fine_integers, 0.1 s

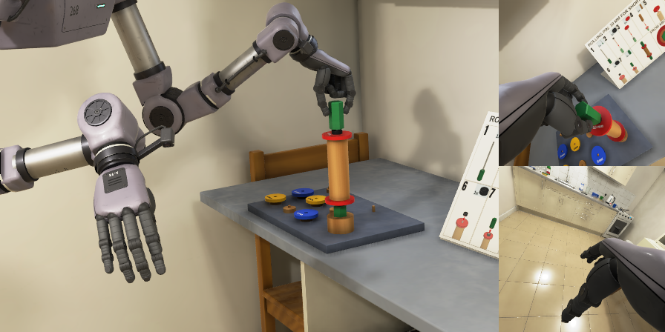R 308 -393 229, 24 -2 -97, 28 -96 9, 96, tips 15 -12 123, 26 105 124, 5 106 125, -16 106 122, -40 102 103. L 482 352 299, 1 -1 -100, -82 -57 0, 16, tips 15 -24 124, 22 -67 126, 5 -43 74, -11 -40 65, -27 -37 59. Base. Camera 702 -1442 623, -22 95 -24, 97 21 -7
30753,-39343,22882,30299,4457,3611,9600,1500,-1203,12307,2592,10542,12444,500,10633,12532,-1610,10618,12174,-3972,10202,10319,48192,35245,29916,27744,-14607,232,1610,1497,-2405,12437,2226,-6719,12566,500,-4312,7369,-1131,-4000,6535,-2695,-3714,5903,0,0,0

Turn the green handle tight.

30708,-39272,22870,30324,4467,3615,9600,1499,-1201,12307,2592,10539,12445,500,10631,12533,-1610,10615,12175,-3972,10200,10320,48079,35260,29916,28795,-12529,54,998,1496,-2905,12437,2226,-6319,12566,500,-4333,7454,-1153,-4007,6658,-2727,-3721,6006,-5,15,-4
